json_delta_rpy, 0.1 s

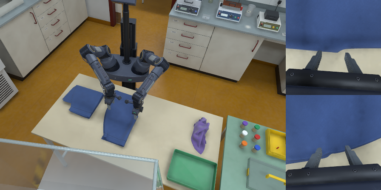R 524 -44 68, 0 0 -100, 97 -25 0, 60. L 579 178 52, 0 0 -100, -97 24 0, 60. Base. Camera 1479 257 1410, -63 -3 -77, -10 99 5

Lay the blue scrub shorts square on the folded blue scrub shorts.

{"right": {"position": {"x": 0.4, "y": 1.3, "z": -7.5}}, "left": {"position": {"x": -0.6, "y": -2.7, "z": -6.0}}}
